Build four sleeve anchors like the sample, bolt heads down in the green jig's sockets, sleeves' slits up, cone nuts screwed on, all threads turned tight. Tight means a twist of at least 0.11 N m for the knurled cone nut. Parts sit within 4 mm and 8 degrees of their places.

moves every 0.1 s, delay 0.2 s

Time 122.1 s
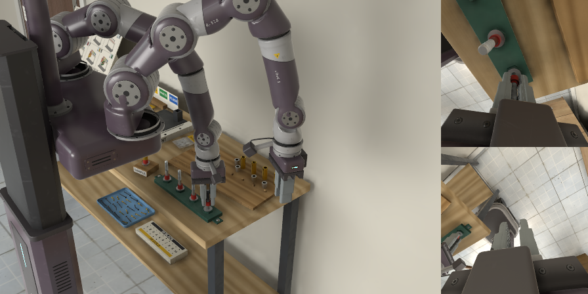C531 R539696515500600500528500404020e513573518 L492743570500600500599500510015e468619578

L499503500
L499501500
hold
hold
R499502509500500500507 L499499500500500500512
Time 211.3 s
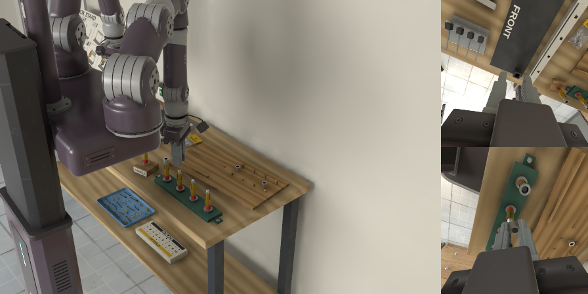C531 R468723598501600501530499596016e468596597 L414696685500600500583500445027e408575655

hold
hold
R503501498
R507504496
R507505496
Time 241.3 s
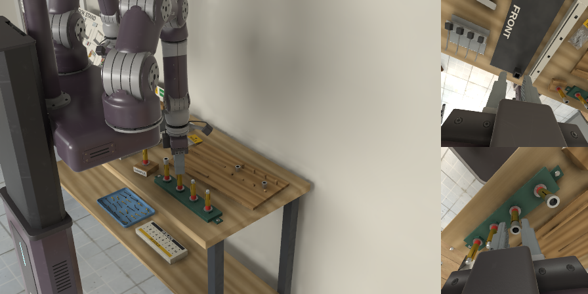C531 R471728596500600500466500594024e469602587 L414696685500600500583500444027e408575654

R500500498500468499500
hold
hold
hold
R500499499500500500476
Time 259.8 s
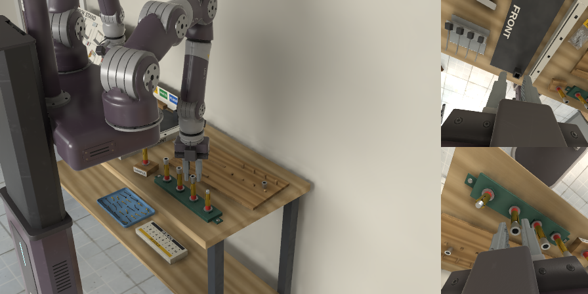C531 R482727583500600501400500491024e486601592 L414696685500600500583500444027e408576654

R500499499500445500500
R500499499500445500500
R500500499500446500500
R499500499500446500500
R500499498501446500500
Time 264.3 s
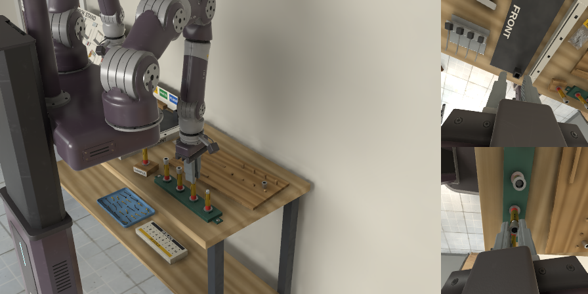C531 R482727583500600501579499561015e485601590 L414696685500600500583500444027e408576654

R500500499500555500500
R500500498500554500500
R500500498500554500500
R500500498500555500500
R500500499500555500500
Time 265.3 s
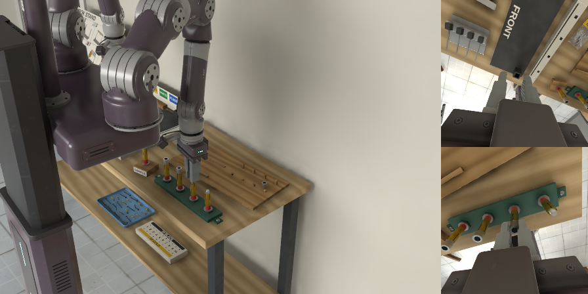C531 R482727583500600501525501403015e485601589 L414696685500600500583500444027e408576654

R500500498500554500500
R500500498500554500500
R500500499500555500500
R500500499500555500500
R500500499500554500500
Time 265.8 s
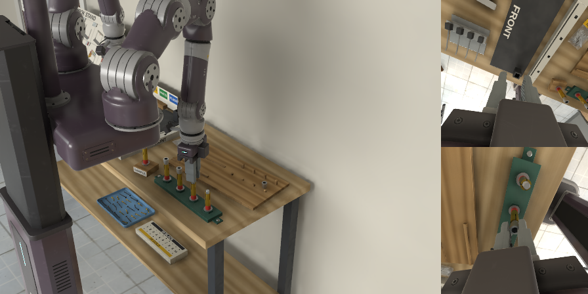C531 R482727583500600501440501420015e485601589 L414696685500600500583500444027e408576654

R500500499500554500500
R500500499500555500500
R500500499500551500500
R500500499500533500500
Re500500505
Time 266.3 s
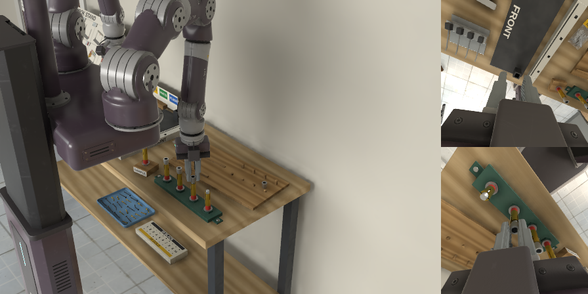C531 R482727583500600501400500503015e485601589 L414696685500600500583500444027e408576654

hold
hold
R500500498500500500510
R500500498500500500509
hold
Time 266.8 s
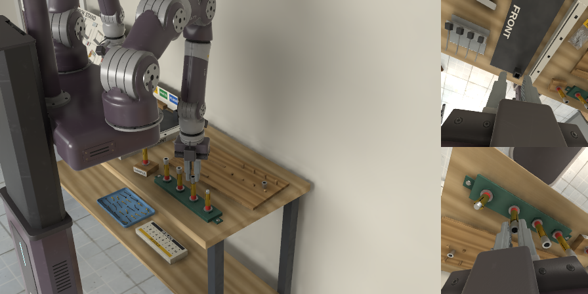C531 R482727583500600501401499515022e485601590 L414696685500600500583500444027e408576654

R500499499
R500499499500496499500
R500499499500478499500
R500499499500459500500
R500499499500449500500
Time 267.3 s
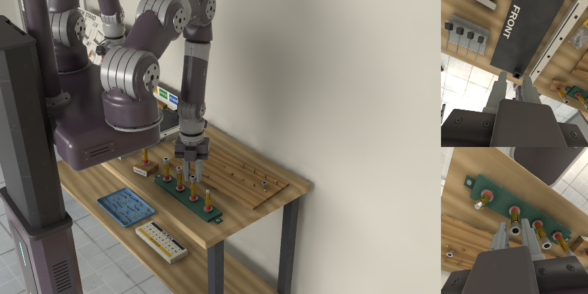C531 R482727583500600500400500502024e485601590 L414696685500600500583500444027e408576654

R500499499501446500500
R500500499501445500500
R500500499500446500500
R499499499500446500500
R499499499500446500500
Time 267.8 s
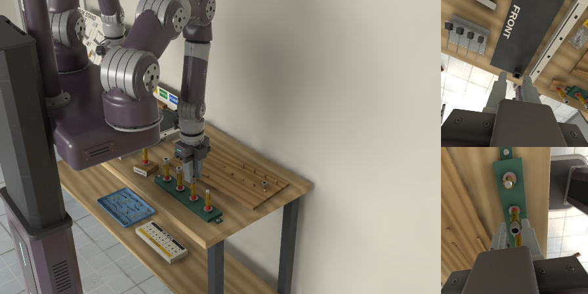C531 R482727583500600501449501414024e485601589 L414696685500600500583500444027e408576654

R500500498500446500500
R500500499500446500500
R500499499501445500500
R500499499501446500500
R500499499500446500500
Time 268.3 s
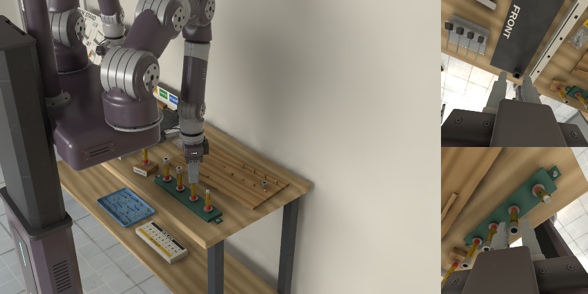C531 R482727583500600501544501410024e485601589 L414696685500600500583500444027e408576654

R500499499500446499500
R500499499500446499500
R500500498500446500500
R500500498500446500500
R500500499500446500500
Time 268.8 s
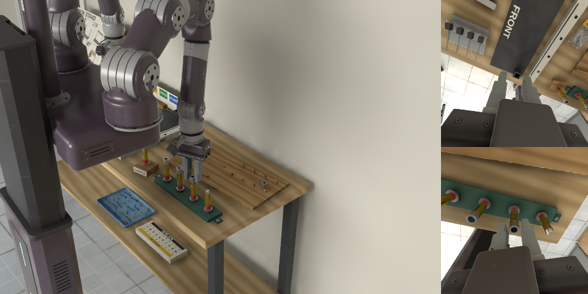C531 R482727583500600500597500476024e485601589 L414696685500600500583500444027e408576654

R499499499501446500500
R499499499501445500500
R500499499500446500500
R500499499500446499500
R500499499500446499500
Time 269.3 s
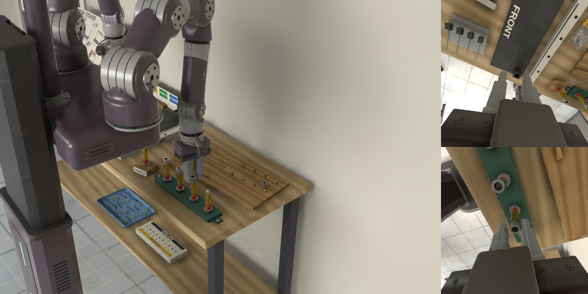C531 R482727583500600501574500567024e485601588 L414696685500600500583500444027e408576654

R500500499500446500500
R500500498500446500500
R500499498501446500500
R500499499501446500500
R499500499500449500500
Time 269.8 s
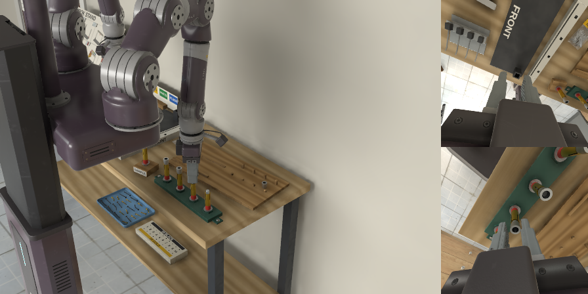C531 R482727583500600501476499597024e484601588 L414696685500600500583500444027e408576654

R499500499500467500500
R500499499
hold
hold
R500499499500500500476
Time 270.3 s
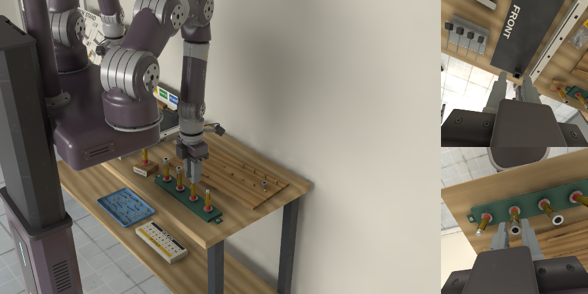C531 R482727583500600500440500580024e484601588 L414696685500600500583500444027e408576654

hold
hold
hold
R500500499501504500500
R500500499501522500500
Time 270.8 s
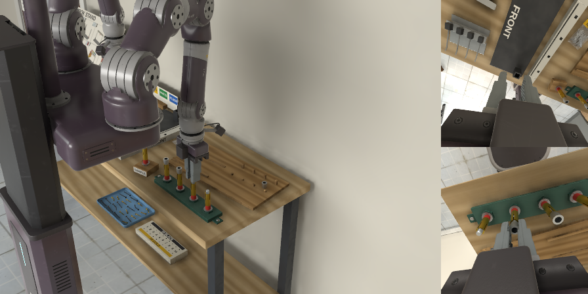C531 R482727583500600500440500580015e484601588 L414696685500600500583500444027e408576654

R500500499500542500500
R500500499500552500500
R500500499500554500500
R500500499500554500500
R500500499500555500500
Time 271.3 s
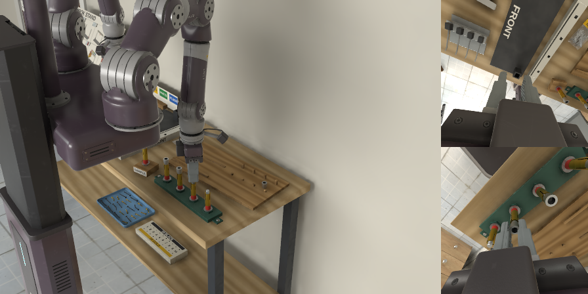C531 R482727583500600501516499599015e484601588 L414696685500600500583500444027e408576654

R500500499500555500500
R500500499500554500500
R500500499500554500500
R500500499500555500500
R500500499500555500500
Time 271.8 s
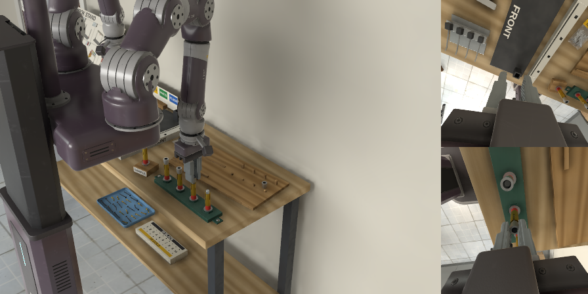C531 R482727583500600501591500542015e484601588 L414696685500600500583500444027e408576654

R500500499500554500500
R500500499500554500500
R500500499500555500500
R500500498500555500500
R500500498500554500500
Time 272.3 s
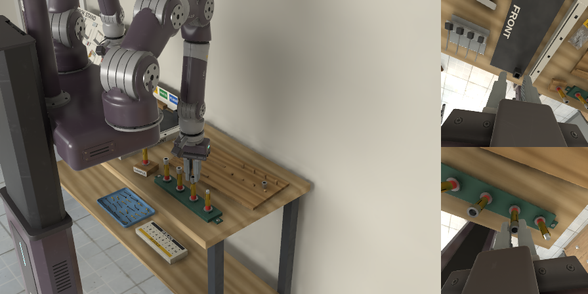C531 R482728583500600501590501456015e484601588 L414696685500600500583500444027e408576654

R500500498500554500500
R500500499499555500500
R500500499499555500500
R500500498500555500500
R500500498500554500500
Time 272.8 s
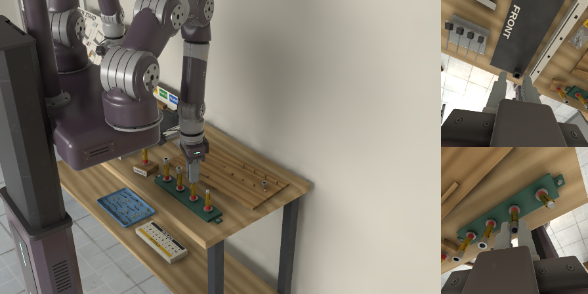C531 R482728583500600500512500401015e484601588 L414696685500600500583500444027e408576654

R500500498500554500500
R500500498500554500500
R500500498500555500500
R500500499499555500500
R500500499499555500500
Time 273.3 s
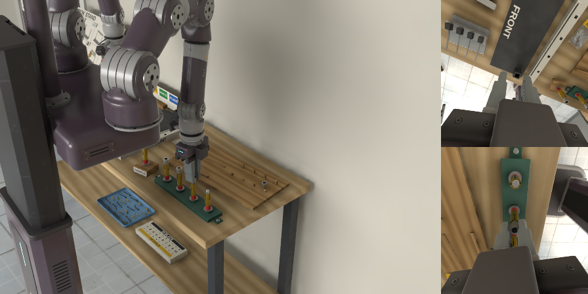C531 R482728583500600501424501435015e484601588 L414696685500600500583500444027e408576654

R500500499500554500500
R500500498500551500500
R500500498500533500500
hold
hold
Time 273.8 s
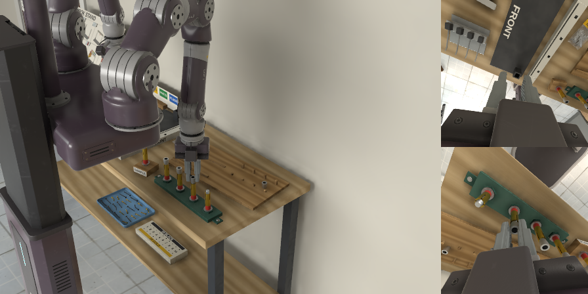C531 R482728583500600501402499517015e484601588 L414696685500600500583500444027e408576654

R500500499
R500500499500500500510
R500500499500500500509
hold
hold
R500499499500496500500
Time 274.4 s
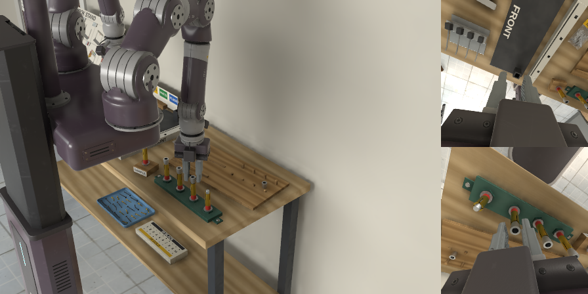C531 R482728583500600501402499518024e484601588 L414696685500600500583500444027e408576654

R500499499500478499500
R500499499500459499500
R499499499500448500500
R500499498500446500500
R500500499501446500500
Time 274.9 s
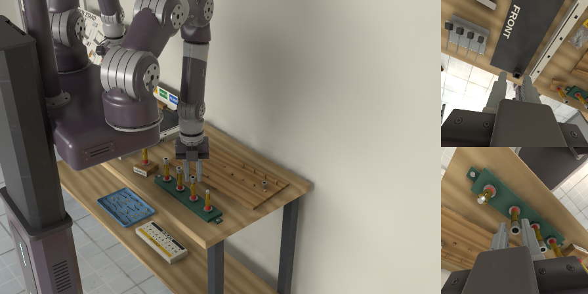C531 R482728583500600500402500478024e484601588 L414696685500600500583500444027e408576654

R500500499501446500500
R500499499500446500500
R500499499500446500500
R500499499500446500500
R500499499500446500500
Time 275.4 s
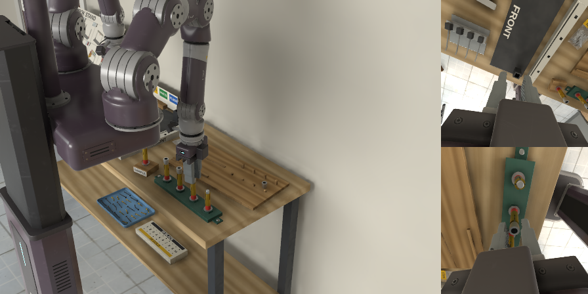C531 R482728583500600501473500404024e484601587 L414696685500600500583500444027e408576654

R500499499500446500500
R500500499501445500500
R500500499501446500500
R500499498500446500500
R499499498500446499500
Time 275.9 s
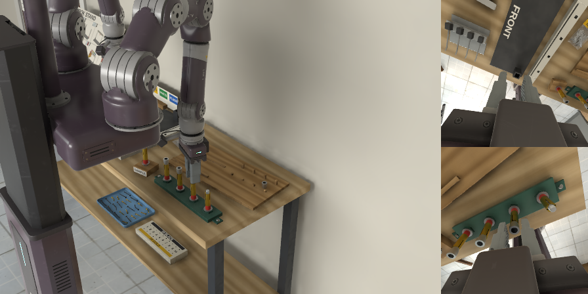C531 R482728583500600501565501424024e484601587 L414696685500600500583500444027e408576654

R499500499500446499500
R500500499500446500500
R500499499500446500500
R500499499500446500500
R500499499501446500500
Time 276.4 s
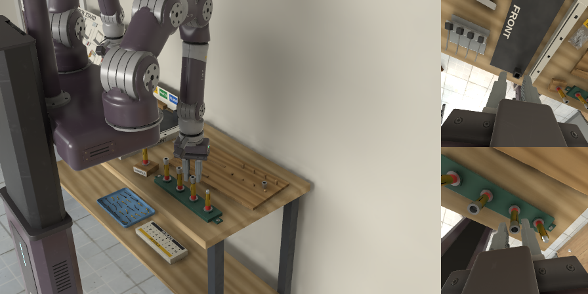C531 R482728583500600500600500502024e484601586 L414696685500600500583500444027e408576654

R500499499501446500500
R500499499500446500500
R500500498500445499500
R500500498500445499500
R500499499501446500500
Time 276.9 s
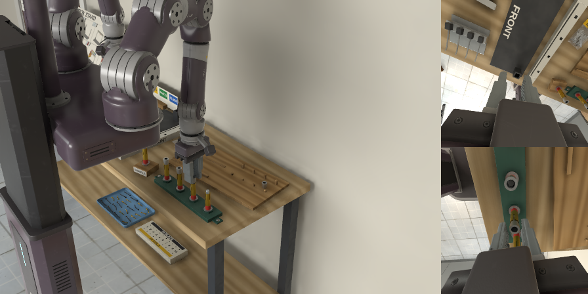C531 R482728583500600500545500589024e483601586 L414696685500600500583500444027e408576654

R499499499500446500500
R500500499500446500500
R500500499501450500500
R500499499501468500500
R500499499500487500500
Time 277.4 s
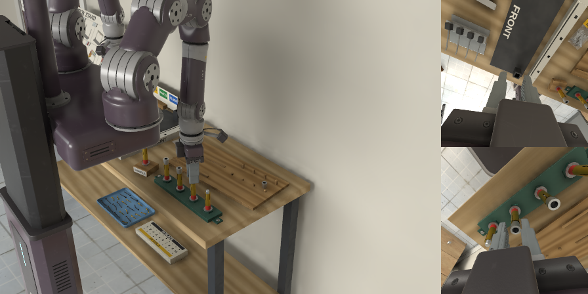C531 R482728583500600500460500592024e483601585 L414696685500600500583500444027e408576654

Re503500511
hold
hold
hold
hold
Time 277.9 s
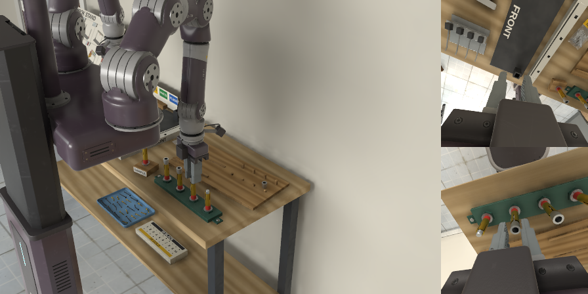C531 R482728583500600500443500582024e484601587 L414696685500600500583500444027e408576654

hold
hold
R499499498
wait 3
R500500499501500500476
hold
Re501500505
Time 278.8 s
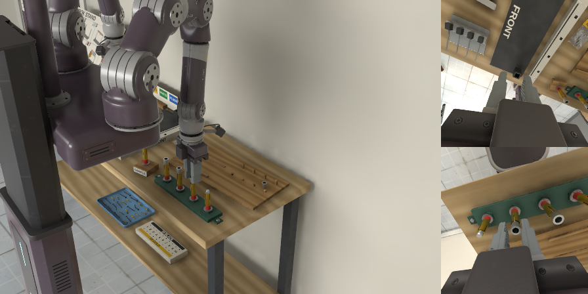C531 R482728583500600500443500582024e484601587 L414696685500600500583500444027e408576654

hold
R500499499500512500500
R500499499500533500500
R500500499500548500500
R500500499500553500500
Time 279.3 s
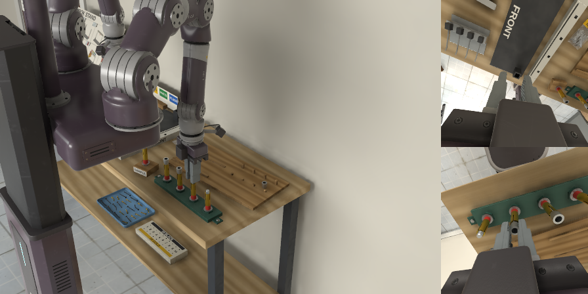C531 R482728583500600501453499588015e484601587 L414696685500600500583500444027e408576654

R500500499500554500500
R500499498499554500500
R500499498499554500500
R500500498499555500500
R500500498500555500500
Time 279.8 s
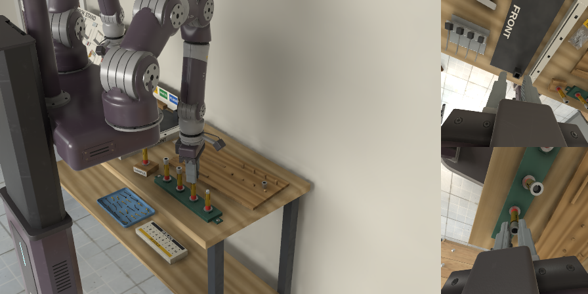C531 R482728583500600501545499589015e484601587 L414696685500600500583500444027e408576654

R500500498500554500500
R500500499499554500500
R500500499499554500500
R500500499500554500500
R500500499500554500500
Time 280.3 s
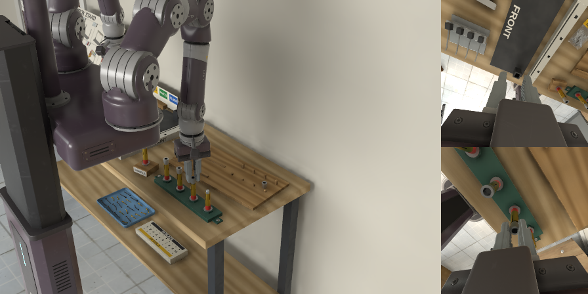C531 R482728583500600500600500502015e484601587 L414696685500600500583500444027e408576654

R500500499500554500500
R500500499500554500500
R500500498500554500500
R501500498500554500500
R500500498499555500500
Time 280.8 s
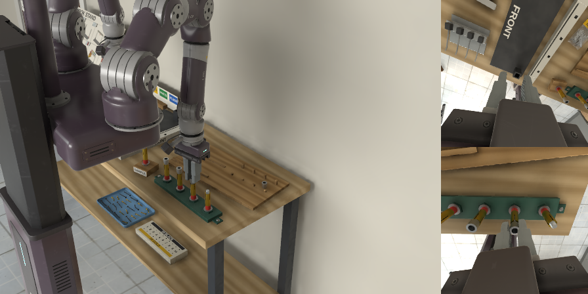C531 R481728583500600501557501418015e484601587 L414696685500600500583500444027e408576654

R500500499499555500500
R500499498500554500500
R500499498500554500500
R500500499499554500500
R500500499499554500500
